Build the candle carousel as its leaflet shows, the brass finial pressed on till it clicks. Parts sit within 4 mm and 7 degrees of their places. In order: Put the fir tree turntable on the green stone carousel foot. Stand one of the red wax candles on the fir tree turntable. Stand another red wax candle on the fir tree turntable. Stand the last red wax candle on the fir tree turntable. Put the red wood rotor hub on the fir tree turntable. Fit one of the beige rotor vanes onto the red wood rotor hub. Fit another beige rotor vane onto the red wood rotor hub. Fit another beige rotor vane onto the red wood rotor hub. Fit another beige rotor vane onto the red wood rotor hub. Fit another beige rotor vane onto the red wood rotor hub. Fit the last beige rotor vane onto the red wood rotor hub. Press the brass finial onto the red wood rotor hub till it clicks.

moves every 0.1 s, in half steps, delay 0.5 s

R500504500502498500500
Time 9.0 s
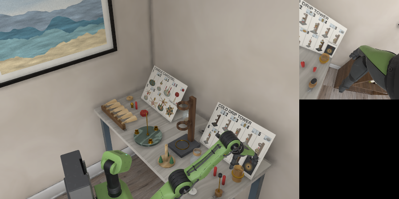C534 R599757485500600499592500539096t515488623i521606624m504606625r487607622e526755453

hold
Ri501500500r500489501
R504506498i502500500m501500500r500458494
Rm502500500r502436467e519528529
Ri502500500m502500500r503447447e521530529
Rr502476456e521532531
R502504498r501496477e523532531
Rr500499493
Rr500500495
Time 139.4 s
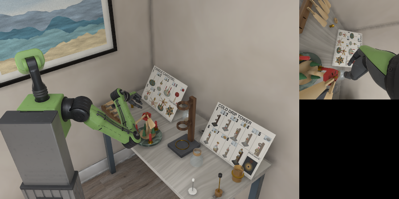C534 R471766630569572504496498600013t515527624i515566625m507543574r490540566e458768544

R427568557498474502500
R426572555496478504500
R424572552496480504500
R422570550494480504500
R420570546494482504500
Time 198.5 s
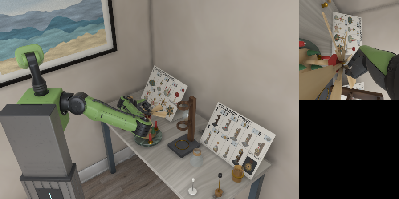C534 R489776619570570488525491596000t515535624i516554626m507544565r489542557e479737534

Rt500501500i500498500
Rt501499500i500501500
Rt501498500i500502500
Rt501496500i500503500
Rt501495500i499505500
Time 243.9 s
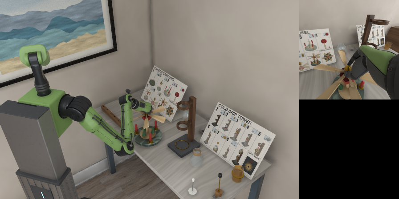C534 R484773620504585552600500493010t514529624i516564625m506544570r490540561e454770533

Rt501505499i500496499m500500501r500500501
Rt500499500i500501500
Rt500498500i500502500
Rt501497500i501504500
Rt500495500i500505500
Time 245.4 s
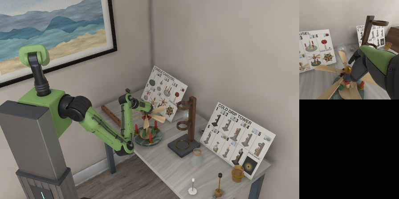C534 R484772621504585552600500493025t515519625i515574625m506543573r490540566e454770534

R497464480500510500500
R497478488500506500500
hold
hold
hold
R500496500
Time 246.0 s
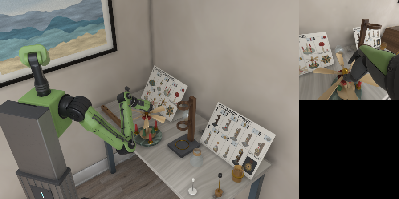C534 R483765616508585552599500486025t515519625i515574625m506543574r490540566e457768535

R500484500e500484502
R500468500e500468500
R500454500e500456502
R500446500e502454508
R500446500e502454506
R500454500e500454502
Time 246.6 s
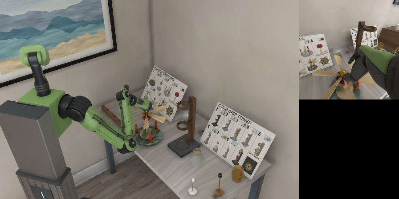C534 R483763615509585552599500484025t515519625i515574625m506543574r490540566e457767536

R500454498e500454500
R500454498e500454500
R500454500e500454500
R500462500e498456496
R500476500e498466490
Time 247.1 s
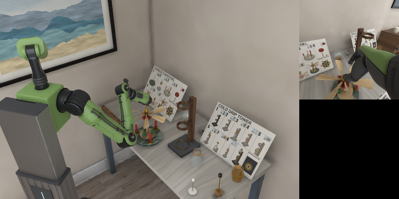C534 R483750616509585552599499484025t515519625i515574625m506543574r490540566e458755537

R500490498
hold
hold
R500498502
hold
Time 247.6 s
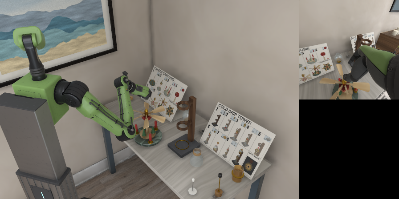C534 R483739615509585552599499484025t515519625i515574625m506543574r490540566e457743536

hold
hold
hold
hold
hold
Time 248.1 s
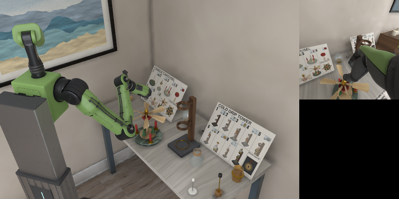C534 R483738615509585552599500484025t515519625i515574625m506543574r490540566e457743535

hold
hold
hold
hold
hold
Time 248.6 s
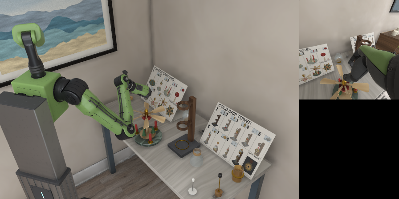C534 R483738615509585552599500484025t515519625i515574625m506543574r490540566e457743535

hold
hold
hold
hold
hold
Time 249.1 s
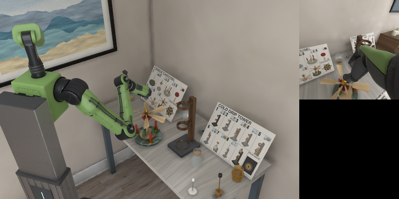C534 R483738615509585552599500484025t515519625i515574625m506543574r490540566e457743535

done
